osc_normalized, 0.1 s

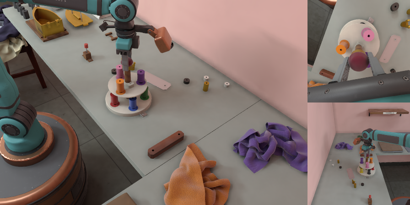R 466 -331 188, 0 0 -100, 69 72 0, 44. Base. Camera 28 -1089 817, 44 58 -69, 82 -58 3

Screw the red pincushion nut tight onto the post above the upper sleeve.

[0.000, 0.000, 0.000, -0.001, -0.002, -0.324, 0.37, 0.000, 0.000, 0.000]
